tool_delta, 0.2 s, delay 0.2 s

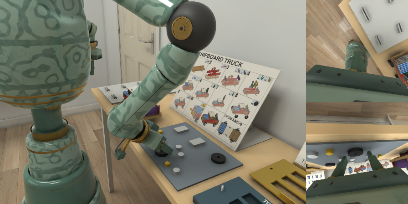R 29 421 620, 51 71 48, -70 2 71, 60. L -310 306 1103, -2 100 1, 94 2 -35, 0. Base. Camera 450, 0 39 92, 100 0 0

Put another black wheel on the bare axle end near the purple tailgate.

R505499504500500500500 L500500500500500500501 B500500500
